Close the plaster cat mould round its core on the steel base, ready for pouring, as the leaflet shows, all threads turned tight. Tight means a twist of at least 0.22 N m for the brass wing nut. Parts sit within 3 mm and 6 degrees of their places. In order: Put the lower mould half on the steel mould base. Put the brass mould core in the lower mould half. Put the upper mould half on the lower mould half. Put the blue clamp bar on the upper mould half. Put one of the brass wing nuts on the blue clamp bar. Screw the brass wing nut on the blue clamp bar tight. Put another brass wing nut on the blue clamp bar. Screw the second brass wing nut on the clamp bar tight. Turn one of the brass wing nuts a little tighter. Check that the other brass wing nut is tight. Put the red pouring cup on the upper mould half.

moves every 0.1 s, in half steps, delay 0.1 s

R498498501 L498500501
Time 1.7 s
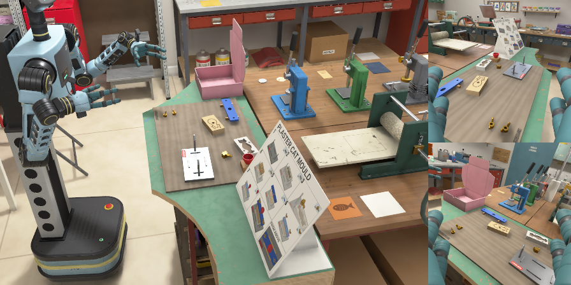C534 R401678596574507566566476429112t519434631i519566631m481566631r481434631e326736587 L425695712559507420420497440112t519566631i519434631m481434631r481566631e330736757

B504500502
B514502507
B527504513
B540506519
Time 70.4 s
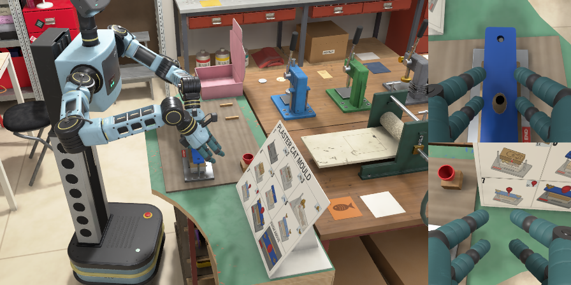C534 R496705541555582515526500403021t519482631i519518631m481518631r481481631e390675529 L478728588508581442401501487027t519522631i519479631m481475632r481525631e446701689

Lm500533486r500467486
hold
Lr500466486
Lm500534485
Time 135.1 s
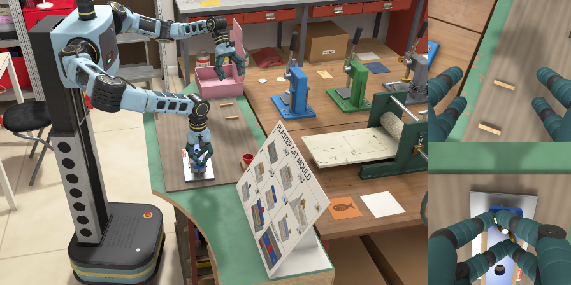C534 R482733572500600501401500484000t516489631i519504630m481510631r481503625e417648540 L514702681528582450413500451075t519546631i519455631m481455631r481545631e437680750

R489498491498528501500
hold
hold
Rt505530482i499470477r500523482
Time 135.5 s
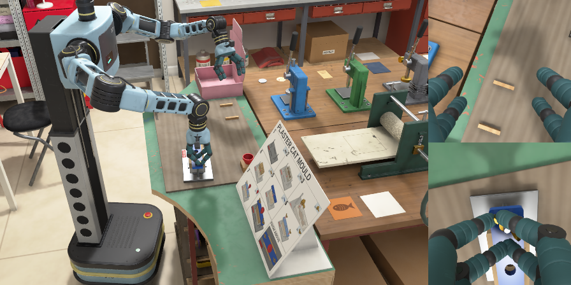C534 R481733571500600500400500500000t515489631i519504630m481510631r481503625e417648540 L514702681528582450413500451075t519546631i519455631m481455631r481545631e437680750

Ri498470477
Ri498470477
Rt502523488i498476484m500469481r500518487
Rt501508497i499491496m500489495r500507496
Rt500499500i500501500m500501500r500499500
Rt501497500i500503500m500503500r500497500
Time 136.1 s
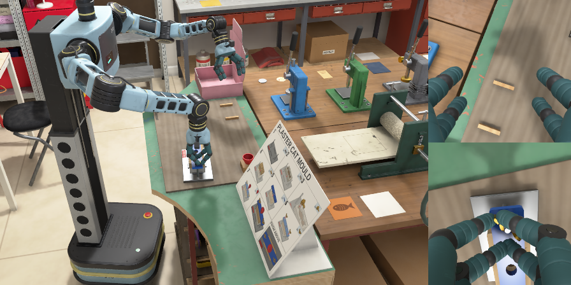C534 R481732571500600500400500501001t514488632i519505630m481511632r481502626e417648540 L514702681528582450413500451075t519546631i519455631m481455631r481545631e437680750

Rt501497499i500505500m500504499r500495500
Rt502495498i500512500m500505499r500487503
R496502498t502497498i500511501r500486504
Rt502498499m500505500r500487504
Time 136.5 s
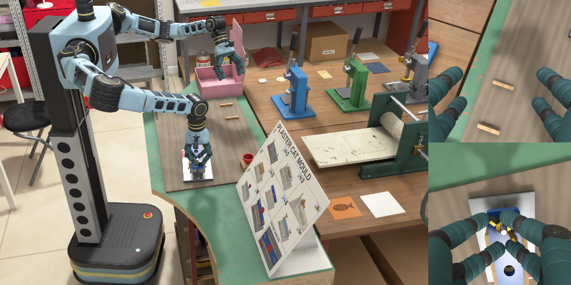C534 R480732570500600500400500502012t515481632i519510630m481514631r481496626e416648539 L514702680528582450413500451075t519546631i519455631m481455631r481545631e438680749

R496498501t503501500
R494490499m500505501r500495502
R496478501i500502500r500496501
R496464505500494500500m500504500
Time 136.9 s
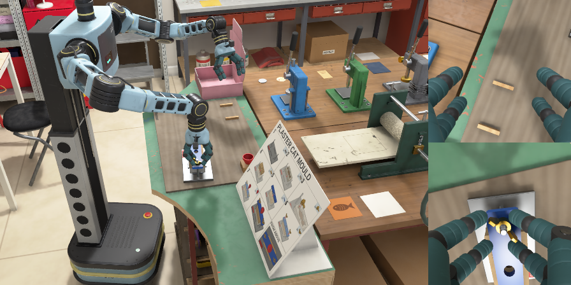C534 R480732571500600500400500502020t518481631i519517631m481518631r481484630e416647539 L514702680528582450413500451075t519546631i519455631m481455631r481545631e438680749

R497452517500488500500i500501500m500502500
R493448543500468500500m500499500
R490450574500448500500
R486460607500426500500m500498500
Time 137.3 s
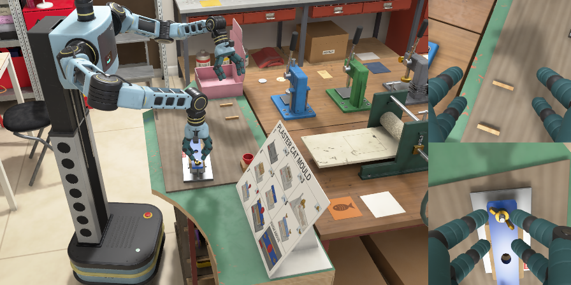C534 R480726572500600500400500496021t519481631i519519631m481521631r481481631e416646539 L514702680528582450413500451075t519546631i519455631m481455631r481545631e438680749

R482472629500410500500
R481488642501400502500e561488550
R479500643501396502500
R480510630501406502500
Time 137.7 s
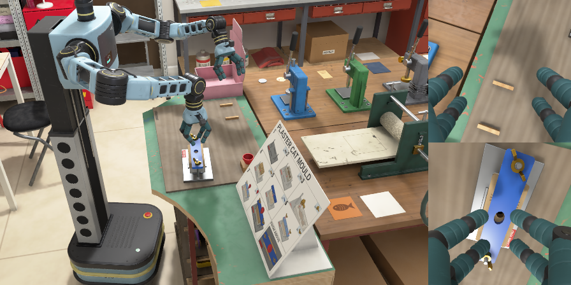C534 R478721590500600499411500455021t519481631i519519631m481519631r481481631e421644543 L514702680528582450413500451075t519546631i519455631m481455631r481545631e438680749

R483516609503422501500
R487514572502448499500
R493508539
R496502515502488499500
